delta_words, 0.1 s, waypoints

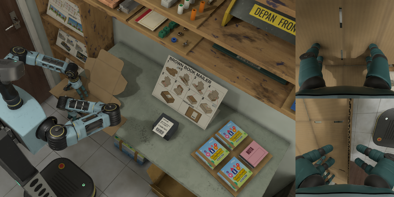R -349 1487 936, 25 91 32, -55 41 -73, 48, tips 19 -32 116, 19 32 116, -19 32 116, -19 -32 116. L -404 1526 1121, 0 100 0, -80 0 60, 112, tips 18 66 131, 19 -66 131, -19 -66 131, -19 66 131. Base. Camera 1541, 3 82 58, 100 -4 0

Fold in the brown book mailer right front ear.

R right 54 down 8 near 29 tipnear 8 tipleft 6 open 42t500480514i500521515m500521515r500479514 L left 1 down 8 cw 1 close 10t500497500i500505502m500504502r500495501 B500500500
